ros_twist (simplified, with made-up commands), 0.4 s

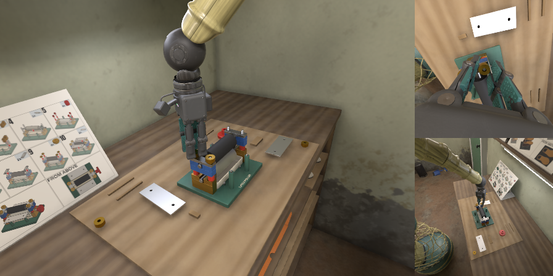R 776 -155 150, 0 0 -100, 71 -71 0, 27. Base. Camera 519 302 464, 38 -79 -48, -91 -40 -5

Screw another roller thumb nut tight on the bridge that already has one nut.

twist: {linear: {x: 0.000, y: 0.001, z: 0.000}, angular: {x: -0.01, y: 0.00, z: 2.04}}
gripper: {position: 0.027}
cmd_vel: {linear: {x: 0.000, y: 0.000}, angular: {z: 0.000}}
